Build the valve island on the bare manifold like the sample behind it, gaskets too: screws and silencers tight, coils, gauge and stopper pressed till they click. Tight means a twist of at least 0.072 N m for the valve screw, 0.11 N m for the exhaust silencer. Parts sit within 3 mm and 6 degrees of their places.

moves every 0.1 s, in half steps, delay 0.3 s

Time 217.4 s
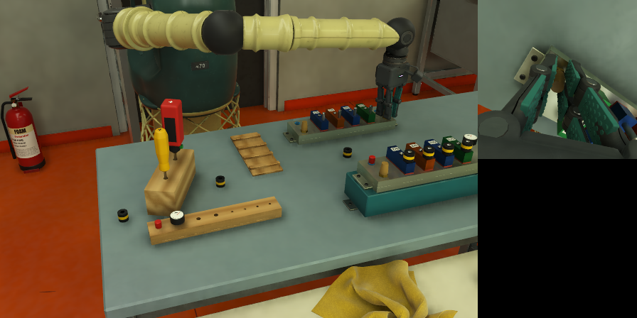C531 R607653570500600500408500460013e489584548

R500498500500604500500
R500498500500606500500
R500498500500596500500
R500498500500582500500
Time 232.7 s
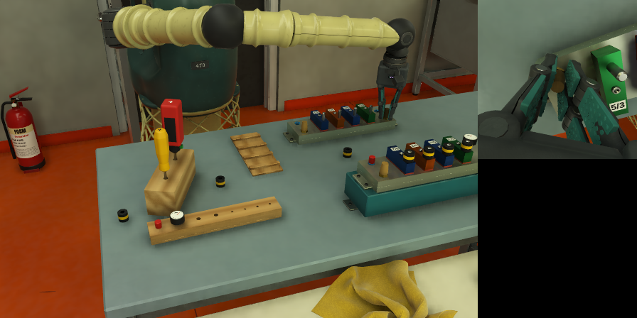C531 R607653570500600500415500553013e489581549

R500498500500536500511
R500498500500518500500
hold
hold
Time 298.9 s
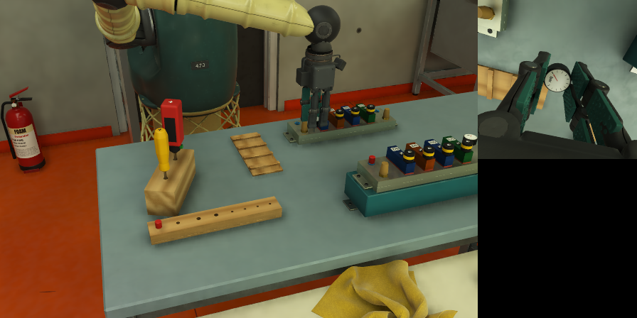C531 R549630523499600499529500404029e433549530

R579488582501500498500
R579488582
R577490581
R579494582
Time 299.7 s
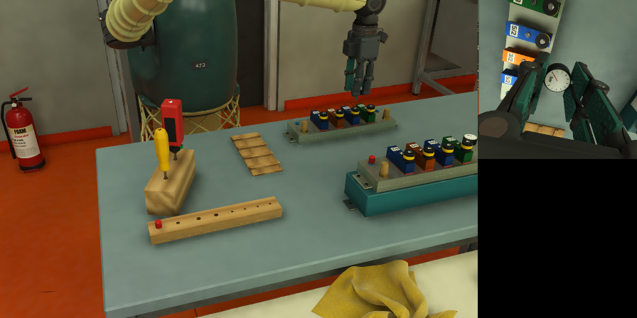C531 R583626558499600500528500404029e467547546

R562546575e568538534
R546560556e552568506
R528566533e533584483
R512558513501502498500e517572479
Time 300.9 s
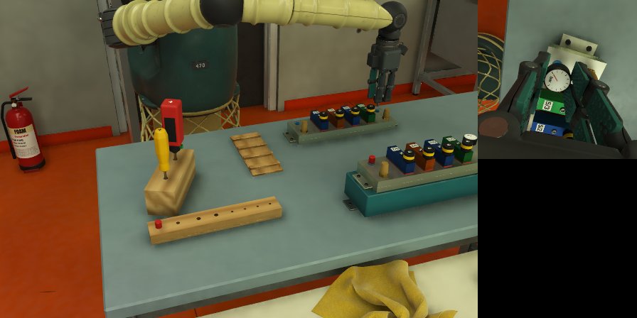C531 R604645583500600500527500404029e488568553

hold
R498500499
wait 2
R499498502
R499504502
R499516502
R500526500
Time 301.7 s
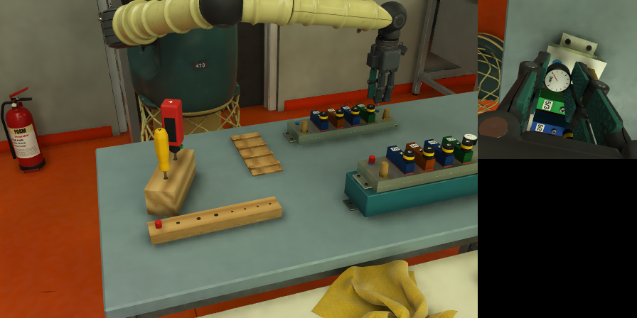C531 R603645583500600500527500404029e488568552

R500526500
R500520500
R497516501
R499514502
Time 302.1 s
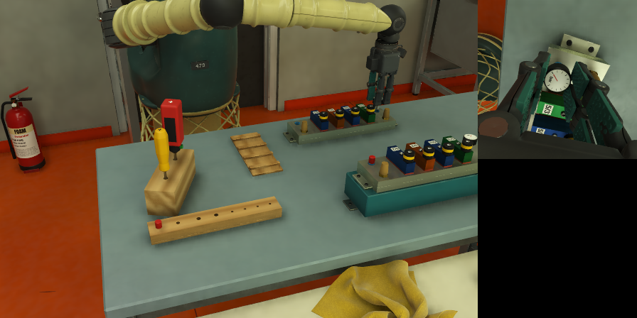C531 R603649583500600500527500404029e488571552

R499516502
R500518500
R500522500
R500526500
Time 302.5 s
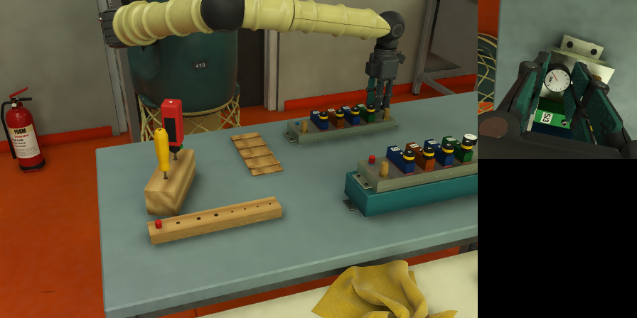C531 R603652583500600500527500404029e489572552

hold
hold
R499514502
R499504502
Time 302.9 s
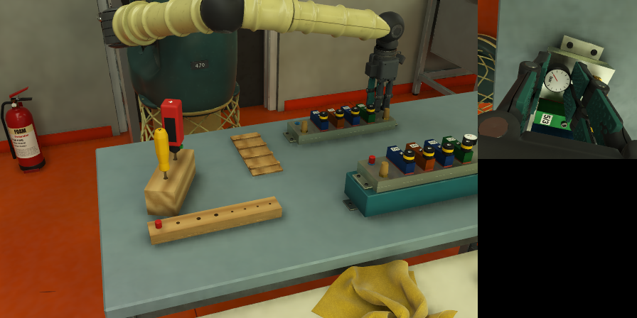C531 R603652583500600500527500404029e489572551

R499498502
R499494502
R499492502
hold
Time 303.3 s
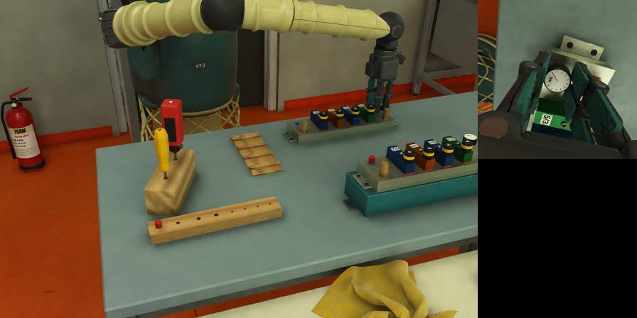C531 R603652583500600500527500404029e488572551

hold
R499492502500500500510
hold
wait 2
R501492498
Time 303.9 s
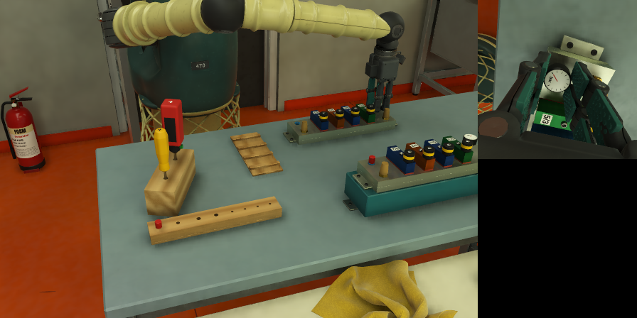C531 R603651583500600500527500404039e488571552

R500474500
R493448495
R486426486
R471428464500500500489
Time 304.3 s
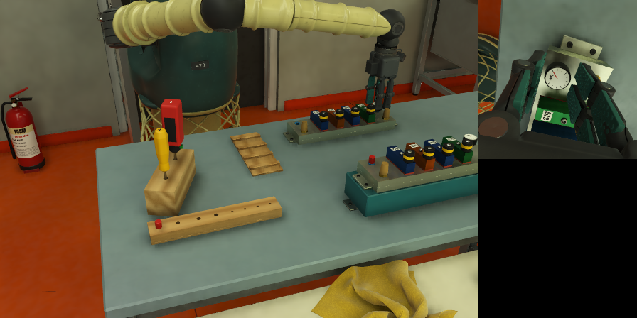C531 R603648583500600500527500404039e488570552

R447454439
R431476422
R424488417
R424492417
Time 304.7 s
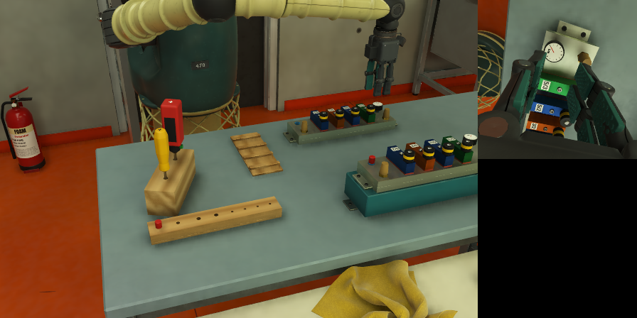C531 R597635575500600499527499404028e480563548

R423496419
R421498418
R420498420501498503500
R420498420
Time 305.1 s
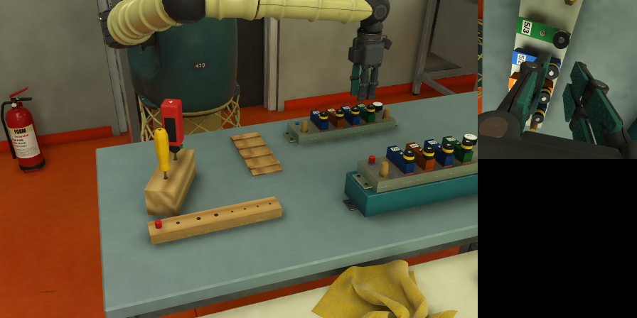C531 R581633558501600500527500404028e462561536

R422498422
R420498422
R419498424
R419498424
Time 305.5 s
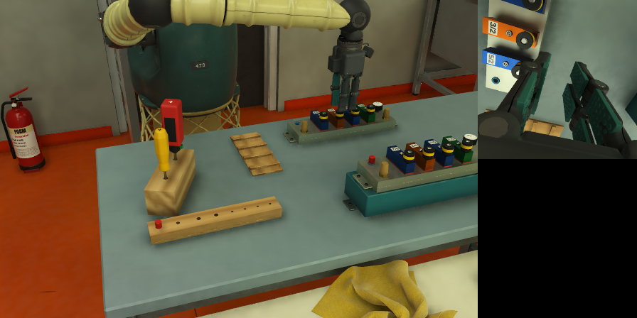C531 R564633540500600500528500404028e444562528

R418498425
R418498425
R418498425
R417498427
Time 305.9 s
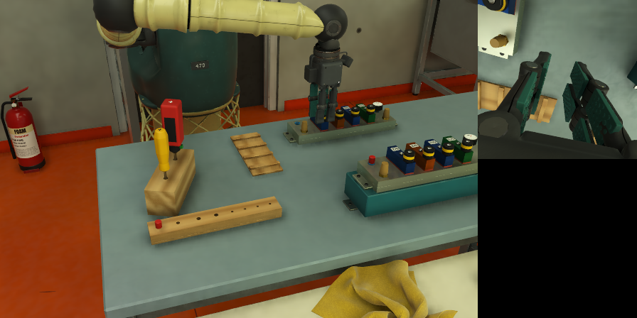C531 R546632524500600500528500404028e426562522

R417498427
R416498426
R415498428500498500500
R415498428
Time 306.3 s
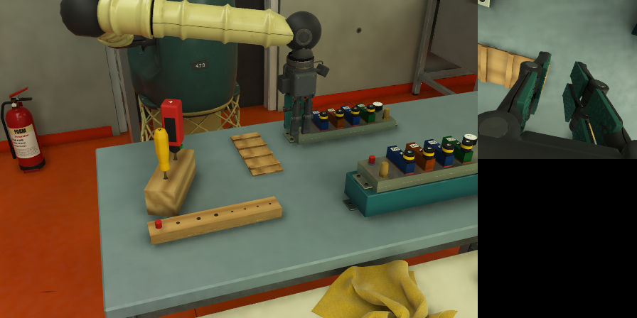C531 R528632507500600500528500404028e408564520

R415498428
R414498430
R413500432
R413500432
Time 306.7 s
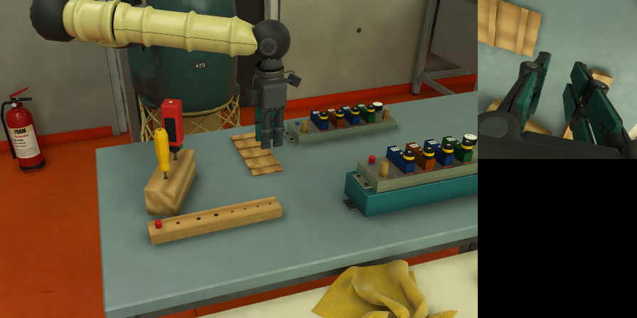C531 R510632492500600501529500404028e392566519

R413500432
R413502432
R411504433499498502500
R410506435e448520507
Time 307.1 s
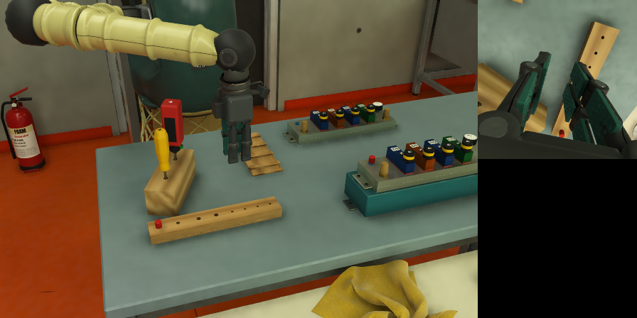C531 R491632477500600501529500404028e378568521

R410508435
R411516438
R413524438
R425532450
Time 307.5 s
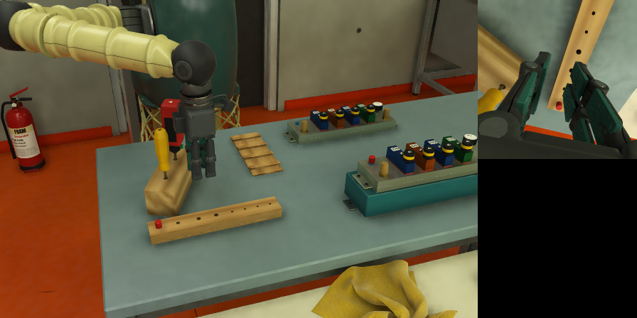C531 R471633462500600501530501405028e367571522

R441540460
R460542475
R481538488
R495524496
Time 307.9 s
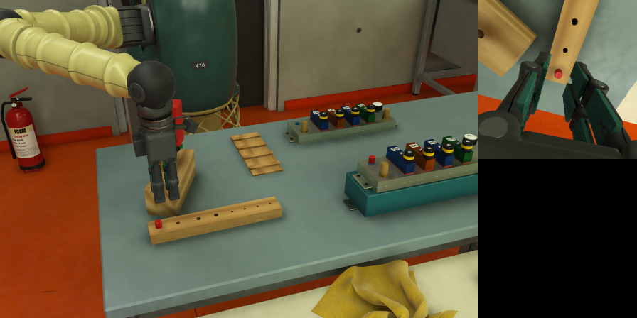C531 R455640451500600501530501404028e359576524

R500508500
hold
hold
R502500501
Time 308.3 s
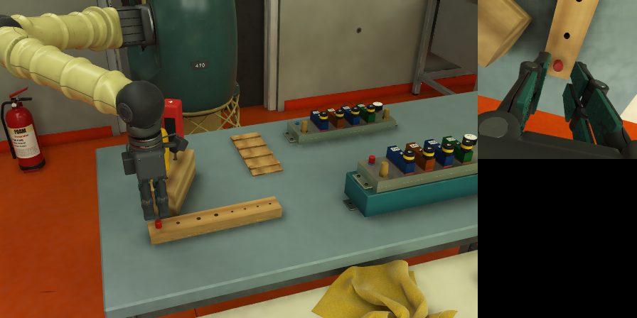C531 R452645449499600500530501405028e358578523

hold
hold
R504498502
hold
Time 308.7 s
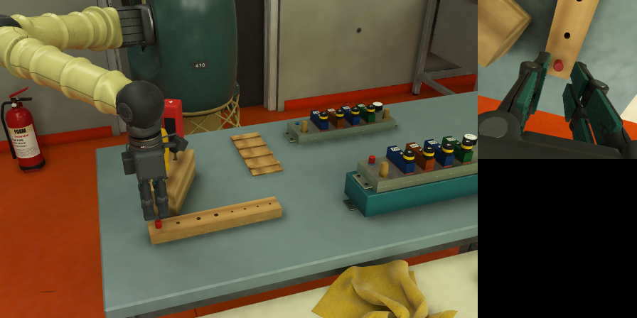C531 R452645449499600500530500404028e358578523

hold
hold
R502512501
R502526501500498500500
R502534501
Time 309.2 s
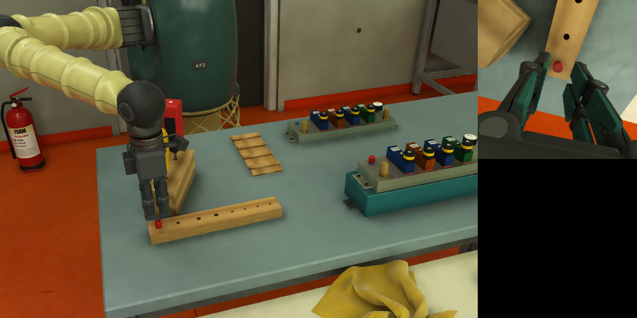C531 R453645449499600500530500404028e358578523

R500534500
R500528500
R502518501
R502508501
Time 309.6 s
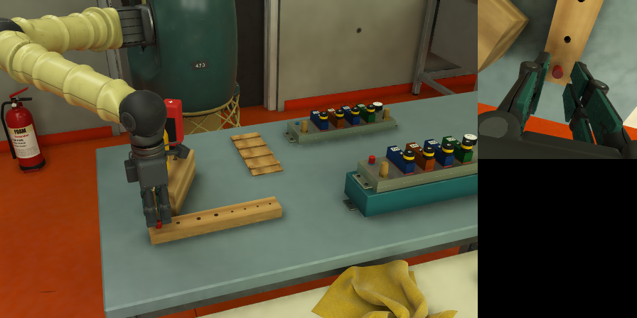C531 R453652449499600500530501405028e358581523

R499506502
hold
R500500500498500499472
hold
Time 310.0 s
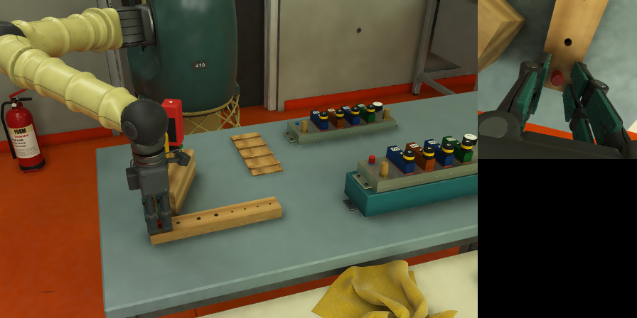C531 R453655449499600500530500405028e358582522

R502500501500500500500
hold
hold
hold
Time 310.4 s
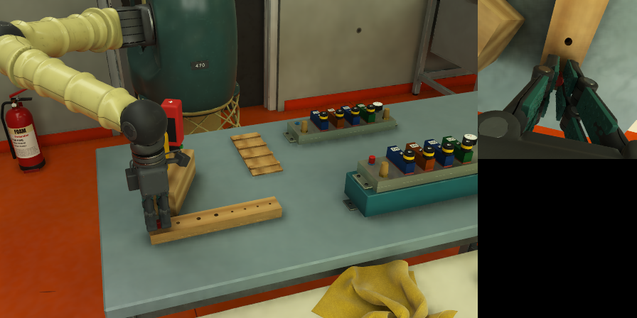C531 R453655449500600500531500405008e358582522

hold
hold
R501480503
R506462502e502492501
R529450510
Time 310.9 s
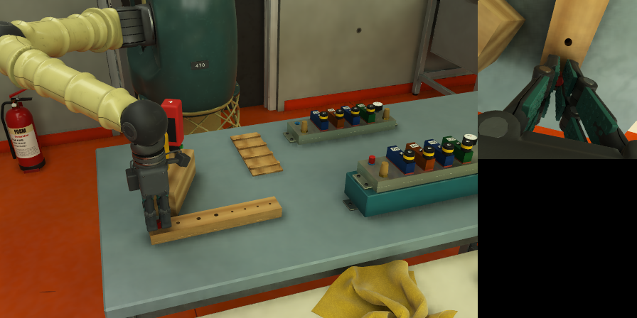C531 R453655449500600500531500405008e358582522

R558450517
R584462528
R597474538
R602482546
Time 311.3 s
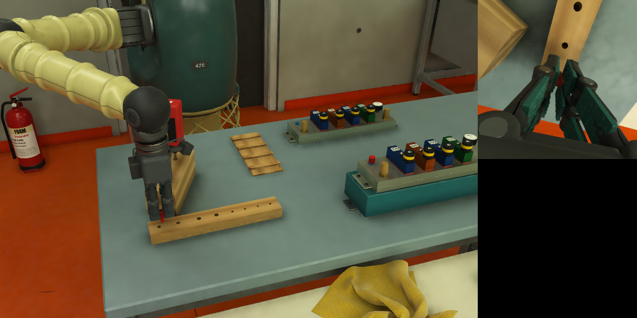C531 R459646451500600500530500405008e362579522

R598484551500502500500
R596484557
R592484561
R589486567
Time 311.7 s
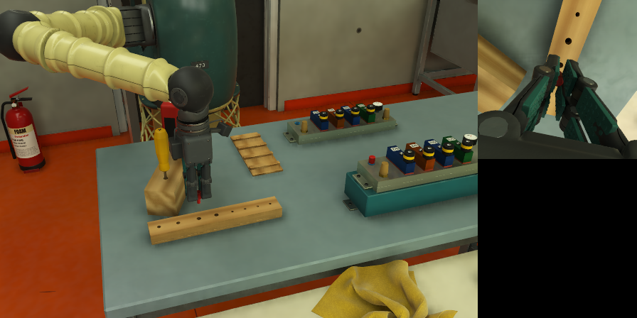C531 R480641460499600500530500405008e375575519

R587488568e552492495
R583486573
R580488578
R575486581501502498500
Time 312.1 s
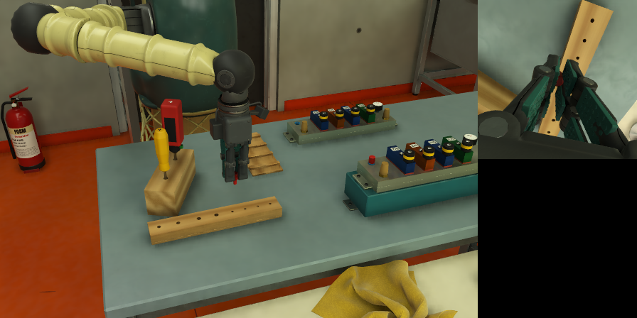C531 R499638474499600500530500404008e387571518

R571486585
R566488586
R562490590
R559490593
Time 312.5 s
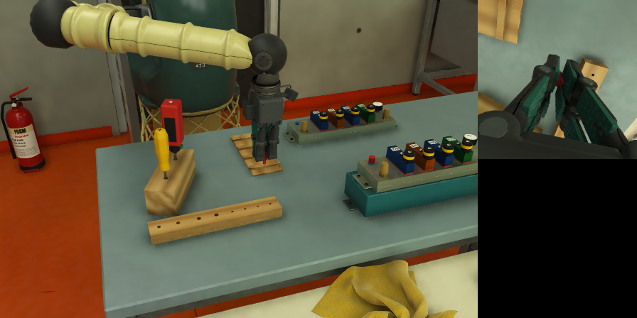C531 R515636491499600500529500404008e398567519

R553490597
R548492600500502500500
R544494603e545488507
R539496605
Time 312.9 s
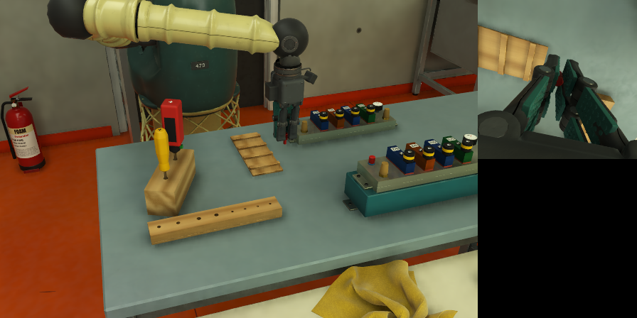C531 R528634511500600500529500404008e408563520

R535500605
R529504607
R522510609
R517518606
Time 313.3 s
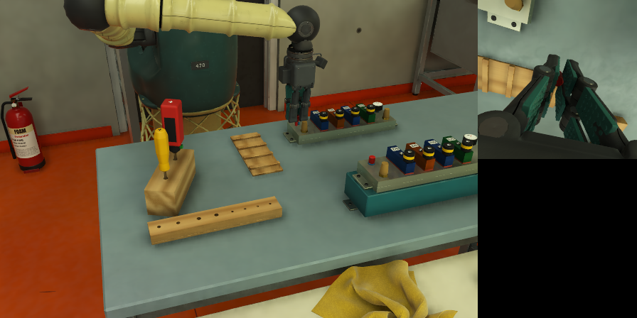C531 R536633534500600499528499404008e417559522

R512528598
R506540580502502501500
R502546557
R500544532
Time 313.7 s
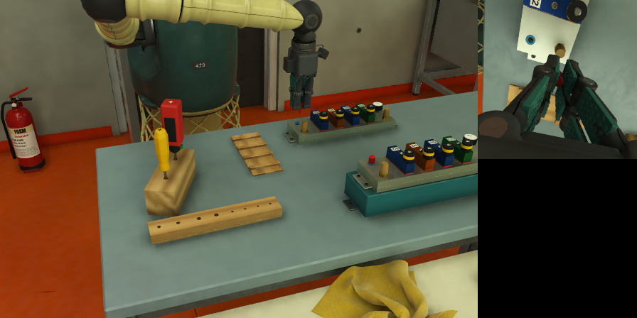C531 R540637556499600499528499404008e426556525

R499532513
R498516504
hold
hold
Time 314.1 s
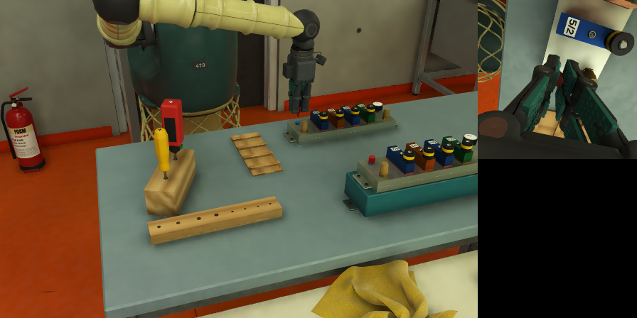C531 R540646565499600500527500404008e430558525

hold
hold
hold
R498500499
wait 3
